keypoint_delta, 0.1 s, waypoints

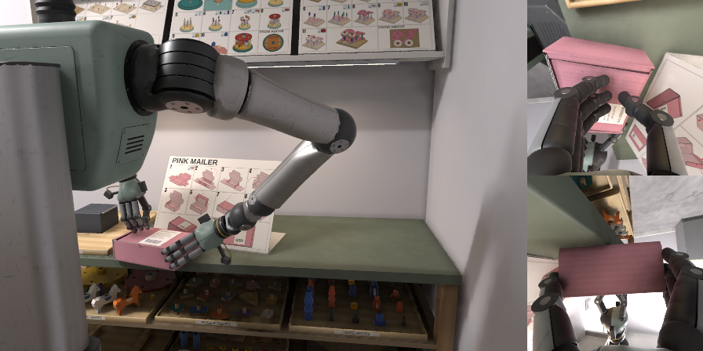R -241 466 1168, -78 53 34, -40 0 -92, 126, tips 0 -85 140, 23 69 146, 0 70 146, -23 69 145. L -385 418 1261, 25 97 -4, 31 -4 95, 7, tips 0 13 145, 23 -17 148, 0 -12 146, -23 -12 146. Base. Camera 508, 0 21 98, 100 2 0

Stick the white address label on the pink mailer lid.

R500500500499500495501499504t500507504i500496501m500499500r500496501 L500492501501500496504500504t500500500i500494502m500500499r500500500 B501500500
